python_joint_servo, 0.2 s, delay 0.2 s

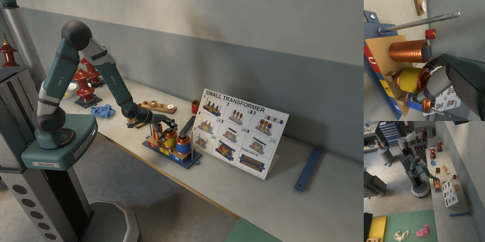R joints -29 26 139 -36 -53, 482 213 104, 57 -23 -79, 37 93 0, 81, tips 15 -1 124, 21 95 125, 4 94 125. Torso joints 598. Base. Camera 693 -685 814, -13 81 -57, 99 13 -4
arm.servo_j([-0.504, 0.452, 2.425, -0.629, -0.917])
arm.gripper.move(0.081)
arm.move_thumb(0.015, -0.001, 0.124)
arm.move_index(0.021, 0.095, 0.125)
arm.move_middle(0.004, 0.094, 0.125)
torso.move(0.598)
base.move(0.000, 0.000, 0.000)

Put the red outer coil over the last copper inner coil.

arm.servo_j([-0.519, 0.284, 2.342, -0.369, -0.778])
arm.move_thumb(0.015, -0.002, 0.124)
